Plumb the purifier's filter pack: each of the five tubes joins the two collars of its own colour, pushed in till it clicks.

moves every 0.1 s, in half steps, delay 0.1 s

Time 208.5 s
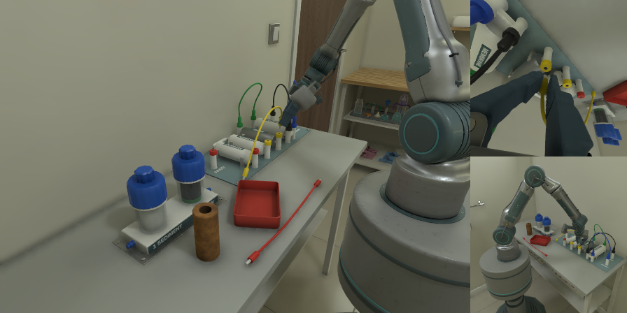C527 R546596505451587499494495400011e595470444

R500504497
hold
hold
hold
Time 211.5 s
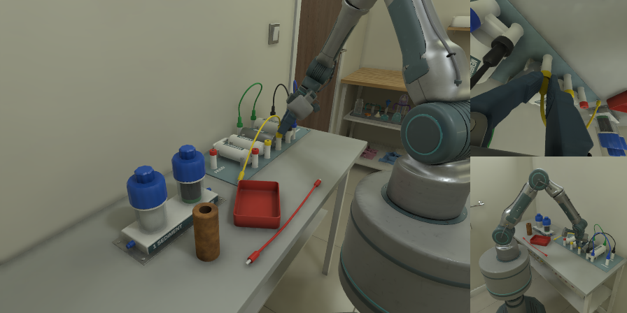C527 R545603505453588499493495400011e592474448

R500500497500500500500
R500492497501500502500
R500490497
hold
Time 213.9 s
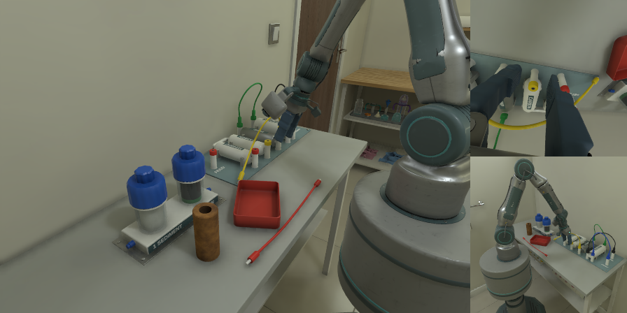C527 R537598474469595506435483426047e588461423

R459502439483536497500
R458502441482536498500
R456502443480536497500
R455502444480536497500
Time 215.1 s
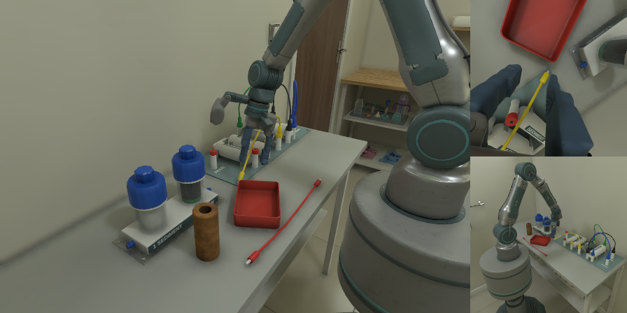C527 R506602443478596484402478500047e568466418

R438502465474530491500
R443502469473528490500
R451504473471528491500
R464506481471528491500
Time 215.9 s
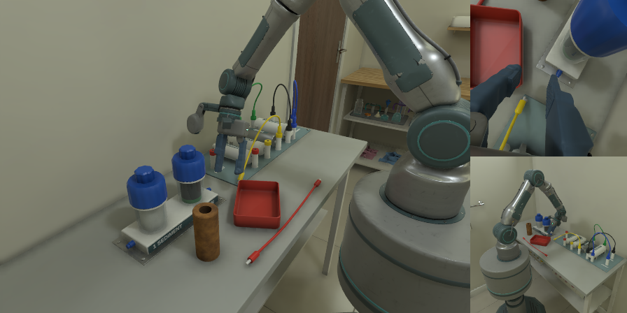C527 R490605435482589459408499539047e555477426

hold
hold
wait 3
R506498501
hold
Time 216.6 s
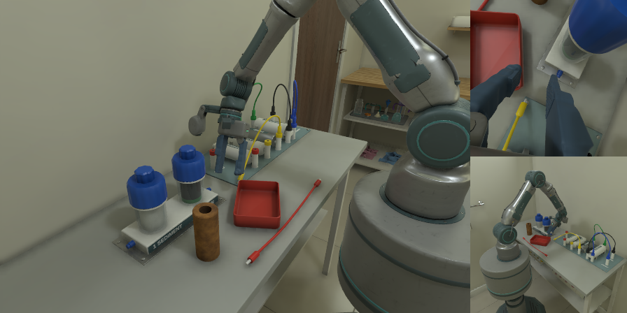C527 R491605435481588457408500540047e555478427

hold
hold
R511502509503504498479
R521510519508506497500
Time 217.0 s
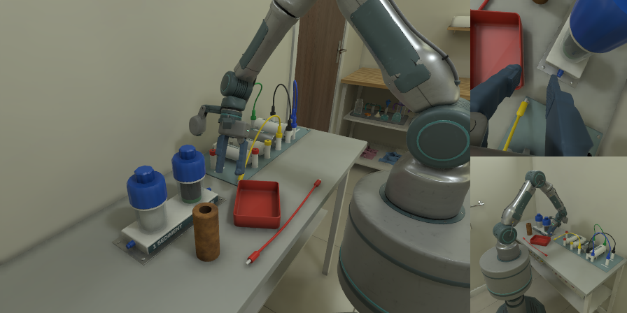C527 R491606436481589458409500541047e555477427

R538518532513512493500
R545524539514514492500
R543522536514512492500
R530516525511508495500
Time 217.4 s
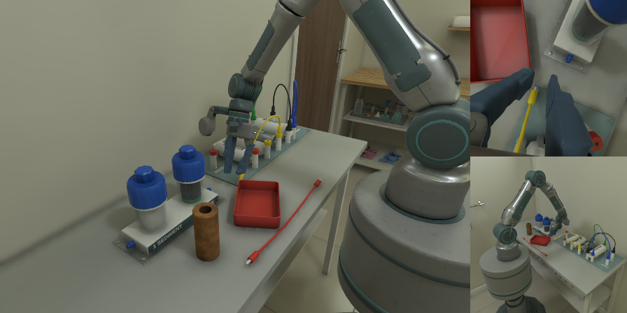C527 R499610443482593467413500548026e557476428

R517506513
hold
R503498500502500499500
hold
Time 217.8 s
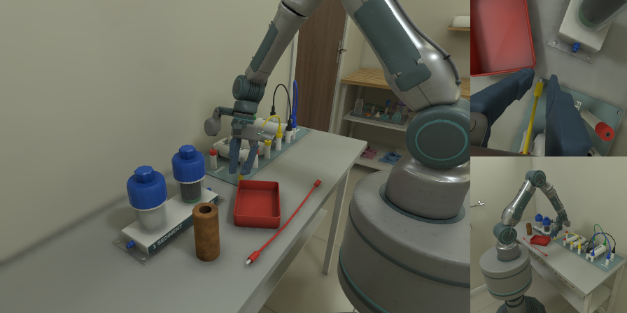C527 R501611445483594470413500550026e558476429

hold
hold
R504502502495500503500
R507506507490500507500
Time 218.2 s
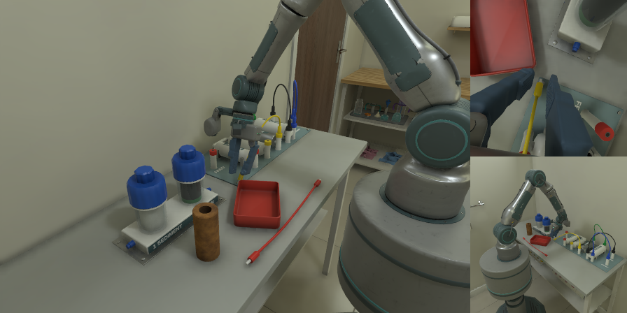C527 R501612445482593469413500550026e558476429

R512512513485500510500
R513516518484500512500
R514518517487500509500
R514516512492500506500
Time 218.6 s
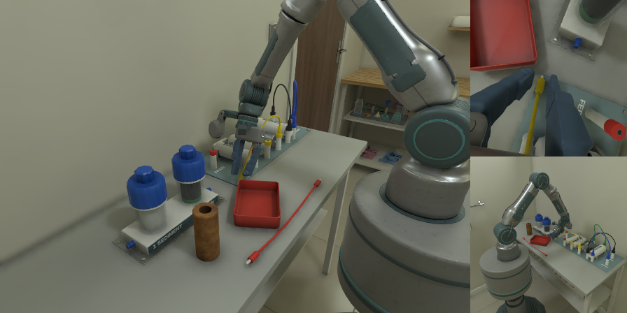C527 R503615448476589460413500550026e558481437

R510510507
R508506504
hold
hold
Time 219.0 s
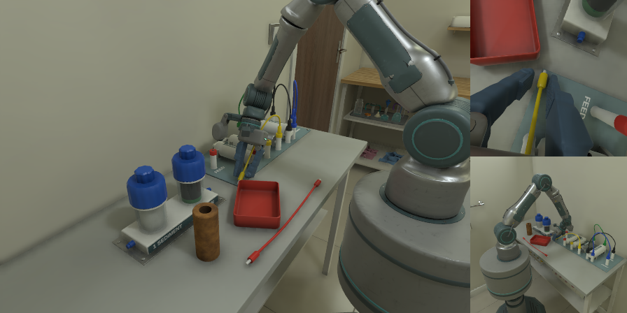C527 R504617449476588459413499550026e558482439

R503498500500500500473
hold
hold
hold
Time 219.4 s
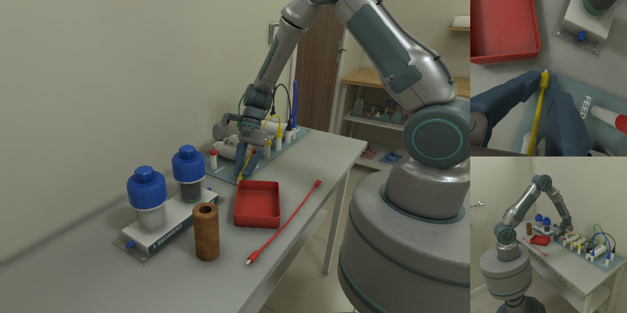C527 R504617450476588459413500550013e558482439

hold
hold
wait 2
R504486502506500498500
R506474508512500496500
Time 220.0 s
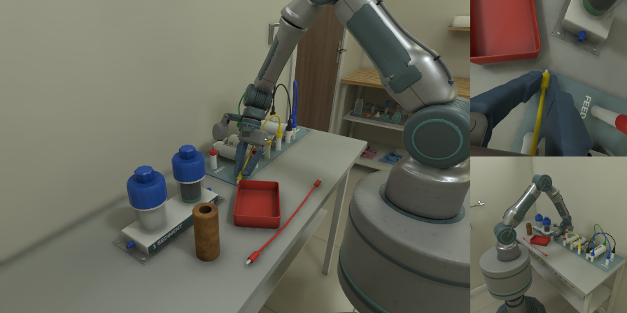C527 R504617450476588459413499550012e558482438

R510456520521500492500
R513448532529500489500
R518440549535500487500
R524440561537500486500
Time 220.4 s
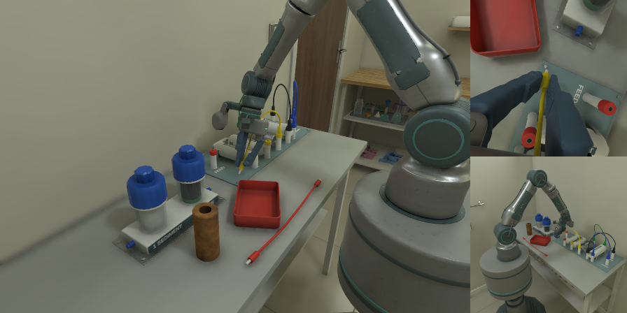C527 R507607456482596477413496550012e564473430

R528442573537500483500
R529446578536500482500
R531448581536500482500
R532448583536500479500
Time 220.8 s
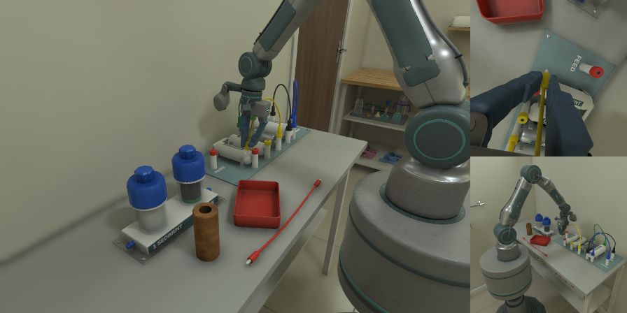C527 R512596471493600501413493548012e569468424

R533450584535500477500
R532452586534500476500
R534460579531502475500
R533466567529502475500
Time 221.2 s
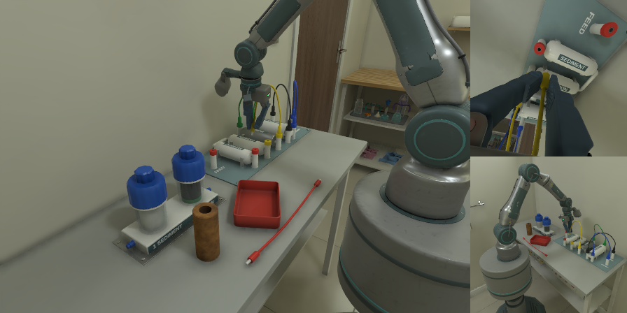C527 R518587488508597523412496548012e570467423

R528478546522500479500
R521488526515500487500
R513494511510500493500
hold
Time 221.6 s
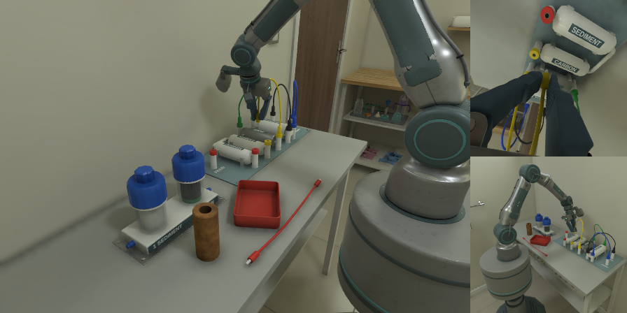C527 R522584495518592535412499548012e568468423

hold
hold
R509506496500502500500
R519512492
R529524489504504499500
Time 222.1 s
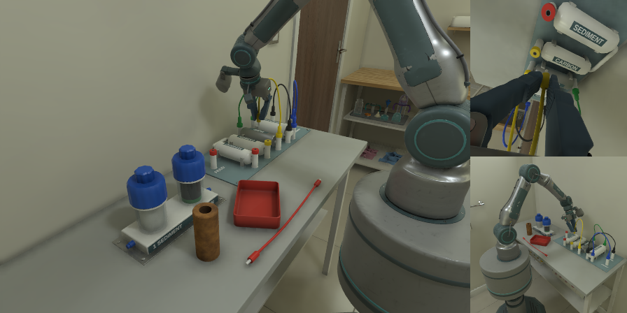C527 R523585495519592535412499548012e568468423

R535532487506506501500
R536538484504506499500
R530536486504504499500
R520528490
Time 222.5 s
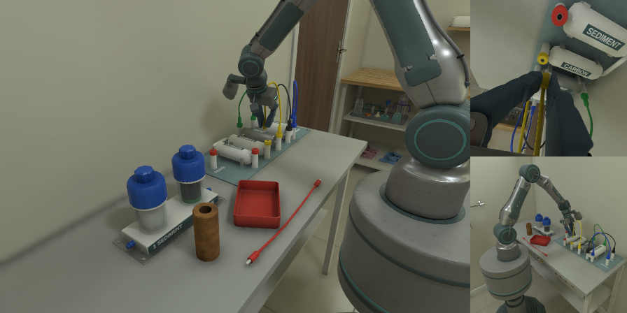C527 R529592492520591537414498551012e568468424

R512518496
R506508498
hold
hold
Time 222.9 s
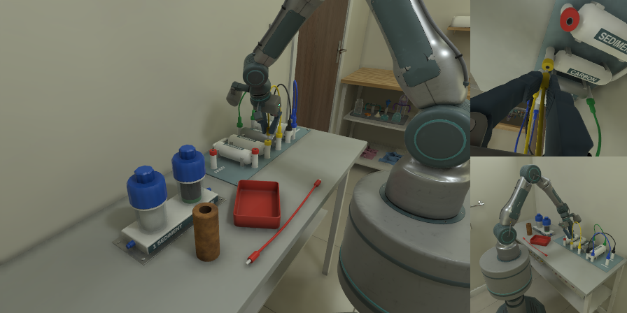C527 R531596492520590538414497551012e567469424

hold
R500500500507498495500
R500504500511494492500
R499506498510494493500
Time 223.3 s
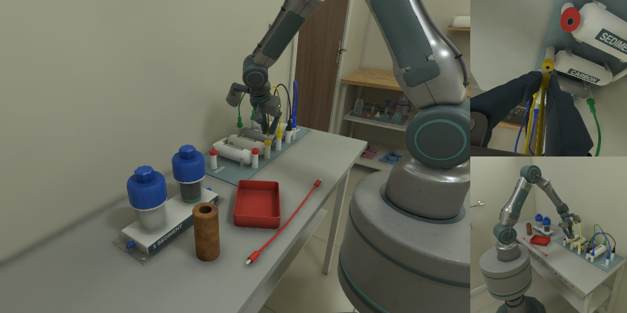C527 R530596492522588542413498550012e565469424

R502506499
R504508499
R504510499
R503512500
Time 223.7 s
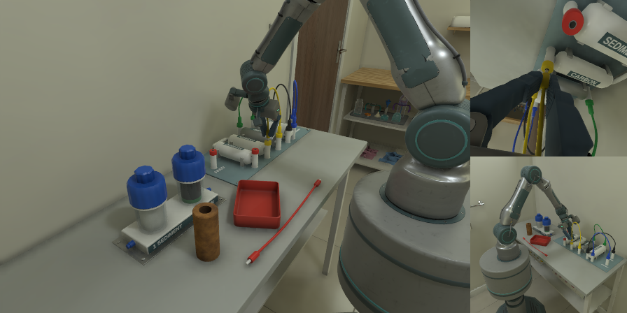C527 R530598491523587544413498549012e564470424

R503512500
hold
R504508499
hold
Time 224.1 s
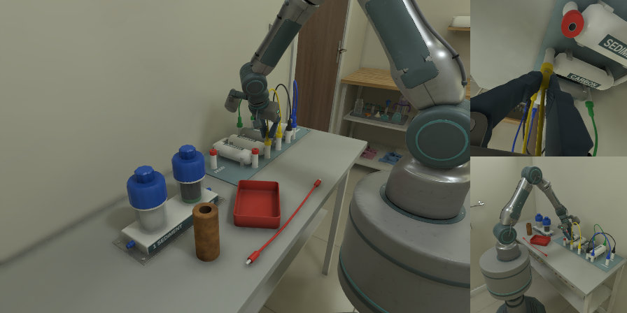C527 R530599491523587544413498549012e563471425

hold
R506510501
R507516503
R505522504498502501500
R506528505
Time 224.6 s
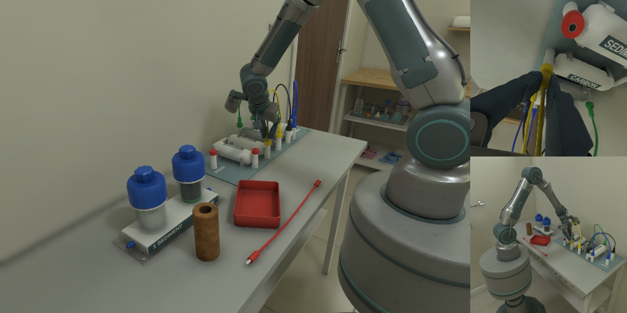C527 R530600491523587544413498549012e563472426

R506534505498500504500
R507534507
R506532505
hold
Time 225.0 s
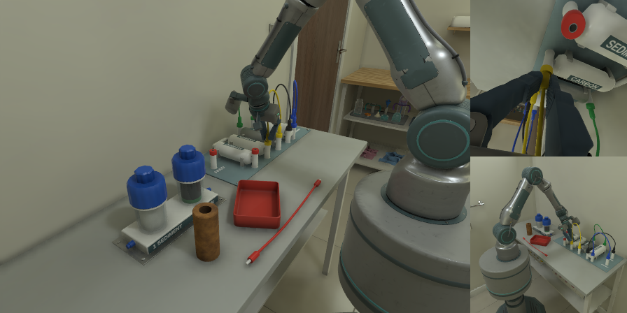C527 R530601492522587544413497549012e562472426

hold
R507522503497500500500
R506512501499500498500
R504502499
R503494498
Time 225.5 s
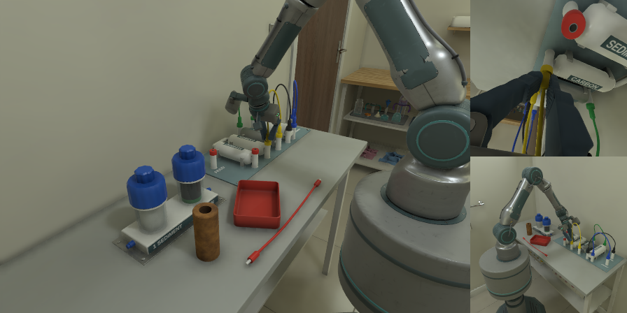C527 R530601492522587544413498549012e563472426

R503492498
hold
hold
R503492498502500499512
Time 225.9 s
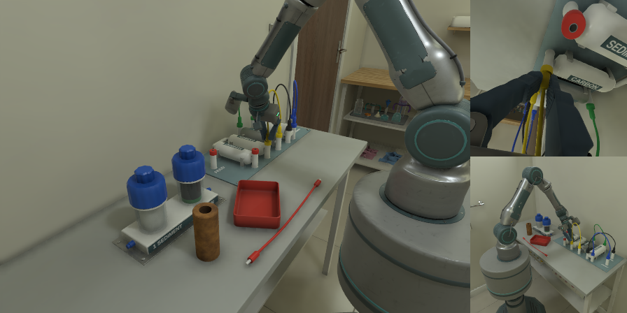C527 R530601492522587544413498549012e563472426

hold
hold
hold
hold
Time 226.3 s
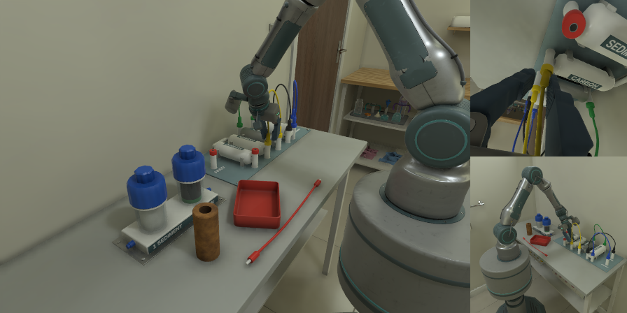C527 R530600492523587544413498549024e563471425

hold
R499496496
R496494491
R488490479498500501500
R482484464495500503500
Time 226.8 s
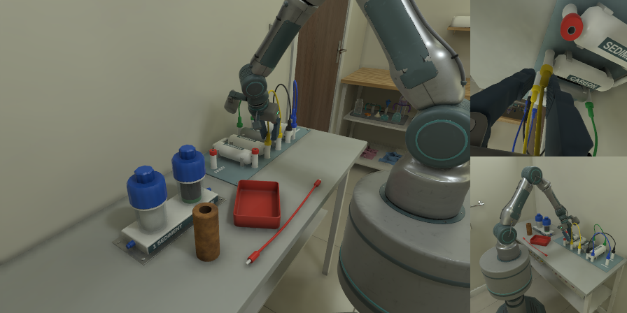C527 R529600490523587544413498549024e563471424

R478480445490498510517
R477478423483494517500
R478480407476494522500
R479484395471494525500
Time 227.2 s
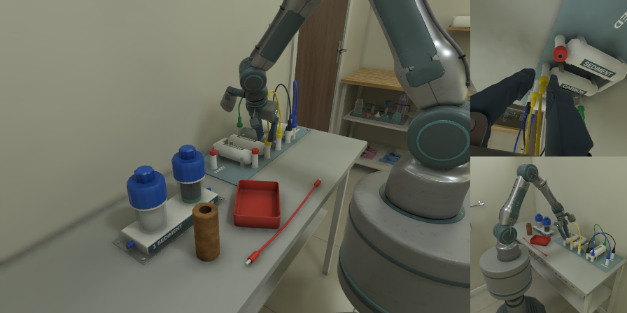C527 R524596476513593535412494547041e568465417

R480490386470492527500
R481494381469492525500
R480496379469494525500
R477498379467494523500
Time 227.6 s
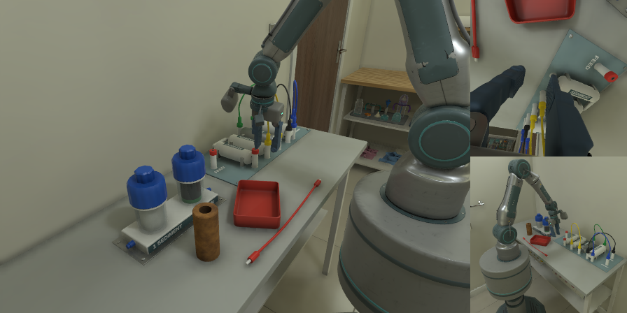C527 R520595452495599516411489544041e576460409

R480500379466492522500
R479500378466492522500
R481500378465494520500
R480500376465492520500
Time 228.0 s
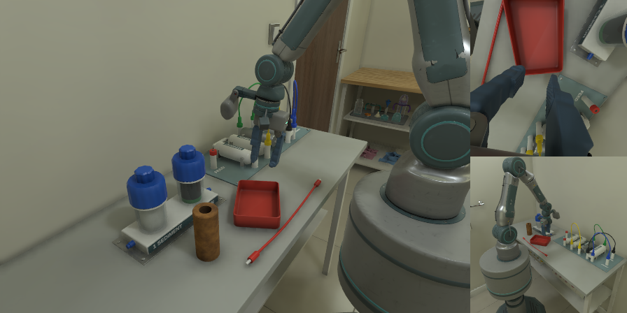C527 R516595428481598494411486543041e580458404

R481502378462492520500
R481502378462492520500
R483500380461492518500
R483500380461492518500
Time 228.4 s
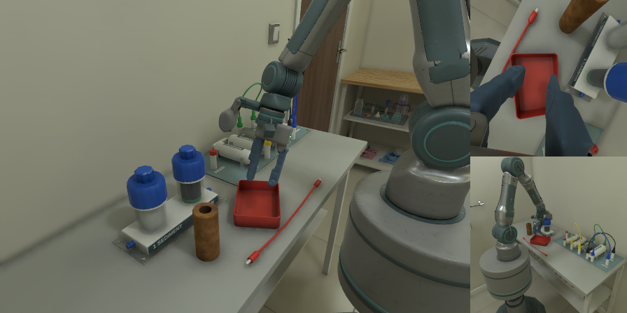C527 R512596404471591470410485542041e578458402

R481500384461492518500
R481504388461492518500
R480504394461492518500
R483508401461492518500
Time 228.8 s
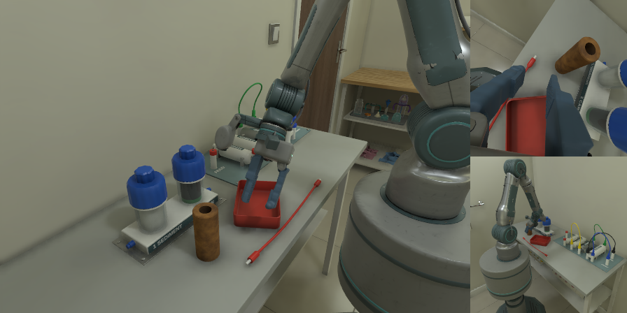C527 R508597381464576446410485540041e568462403

R485512414463492517500
R490518431464492516500
R495518452469494512500
R499514471477496509500
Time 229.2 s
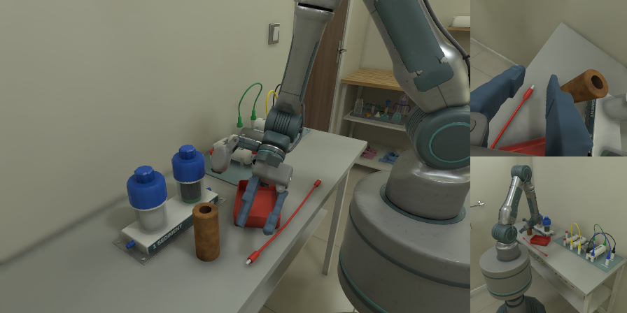C527 R505600366461558429409486539041e553471406

R502508486486498505500
hold
R503500498498500501500
hold
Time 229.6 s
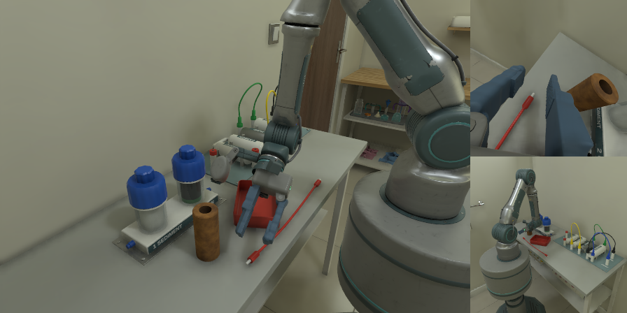C527 R505602365460553425409486539041e548475408

hold
R505508504502502499486
R509522506506506498500
R515540511513510493500
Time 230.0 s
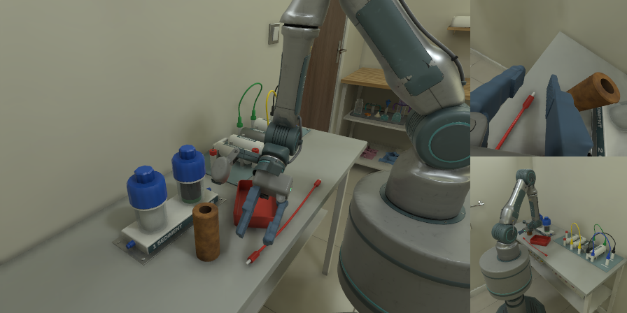C527 R505604365459554427409486540030e547476408

R519550513517512493500
R518544512515512494500
R513532508509508496500
R508516504506504498500
